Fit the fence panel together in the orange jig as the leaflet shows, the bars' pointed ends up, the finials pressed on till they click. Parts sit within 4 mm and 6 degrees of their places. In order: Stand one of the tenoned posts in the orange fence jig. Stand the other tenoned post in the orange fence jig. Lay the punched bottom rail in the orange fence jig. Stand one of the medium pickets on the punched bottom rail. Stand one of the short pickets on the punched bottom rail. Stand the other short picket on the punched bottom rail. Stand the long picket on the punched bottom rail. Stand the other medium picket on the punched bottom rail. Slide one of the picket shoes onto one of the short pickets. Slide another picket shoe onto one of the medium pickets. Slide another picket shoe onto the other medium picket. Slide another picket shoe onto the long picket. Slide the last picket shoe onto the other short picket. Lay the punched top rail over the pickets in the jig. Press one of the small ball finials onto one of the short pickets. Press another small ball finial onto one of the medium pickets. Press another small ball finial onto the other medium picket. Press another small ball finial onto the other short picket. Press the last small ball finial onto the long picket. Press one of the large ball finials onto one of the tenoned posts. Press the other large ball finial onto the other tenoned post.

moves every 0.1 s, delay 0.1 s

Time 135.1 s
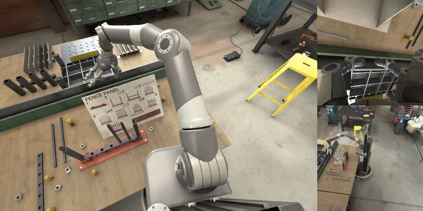C558 R419671404478596484420473447024t500475658i530622659m500523660r470624657e510580355 E490558

R500533498500500501500
R501532498
R501531498
R501528498
R501525497
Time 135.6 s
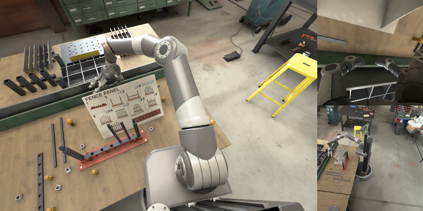C558 R419689403477596484420472447024t500475658i530622659m500523660r470624657e510588359 E490558

R501522497
R501521497
R501521497
R502521496e503512504
R502520497
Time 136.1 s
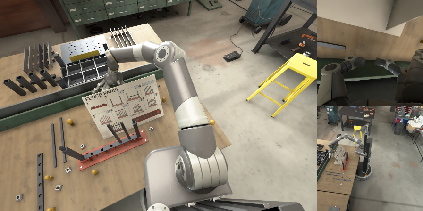C558 R420702402477596484420472447024t500475658i530622659m500523660r470624657e509594360 E490558

R502517498
R501512498
R500505499
R500501500
hold
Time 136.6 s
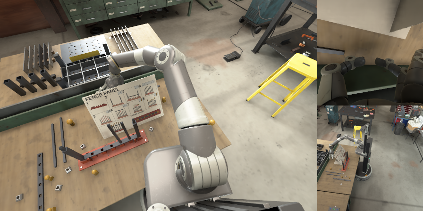C558 R420708401477596485420472447024t500475658i530622659m500523660r470624657e510598362 E490558

hold
R501509501
R501518501
R501522501
R502520501
R505513502
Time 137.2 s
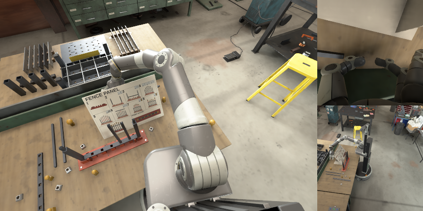C558 R421716401477596484420472447024t500475658i530622659m500523660r470624657e509602362 E490558

R509505505501500500500
R514501508
R517500510501500501500
R520500513502500501500
R521500513
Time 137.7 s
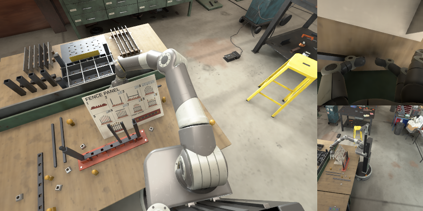C558 R427718405476596486420473446023t500476658i530622659m500523660r470624657e512604363 E490558

R522500513501500501500
R523500514
R525500513
R526500512t500499500
R526500512t500498501e520502501
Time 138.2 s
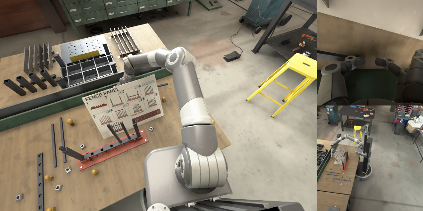C558 R440718412475596487421473446023t500476658i530622659m500523660r470624657e521603364 E490558

R526500512
R526501511
R526501512
R527501512
R526501512
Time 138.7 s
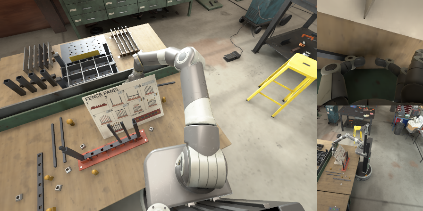C558 R455718419476596488421473446024t500475658i530622659m500523660r470624657e530603365 E490558

R526500512
R524500511
R520500509
R514499506
R507491503
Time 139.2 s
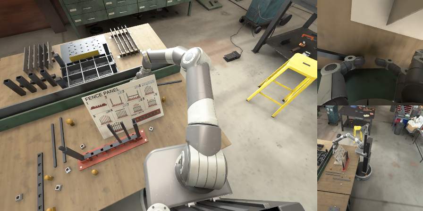C558 R467718424475596487421473446024t500475658i530622659m500523660r470624657e537604365 E490558

R503482501
R511478503
R524479507t500501499
R534480511
R537481512e522493495
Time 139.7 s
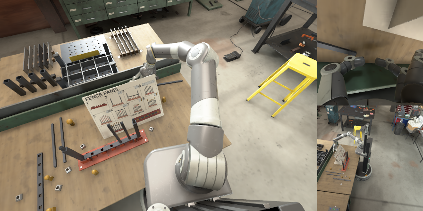C558 R475708427476596488421473446024t500475658i530622659m500523660r470624657e542598363 E490558

R537482512
R535485511
R527488509
R518492506
R509496503
